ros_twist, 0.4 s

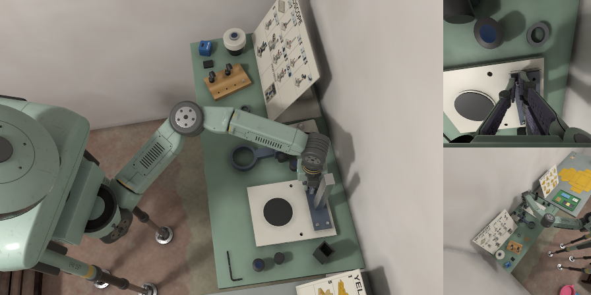R 776 263 49, 3 -8 -100, 98 20 2, 4. Base. Camera 708 -187 1295, -18 39 -90, 97 21 -10

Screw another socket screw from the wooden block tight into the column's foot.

twist: {linear: {x: -0.002, y: 0.006, z: 0.000}, angular: {x: 0.06, y: -0.18, z: -2.07}}
gripper: {position: 0.002}
cmd_vel: {linear: {x: 0.000, y: 0.000}, angular: {z: 0.000}}
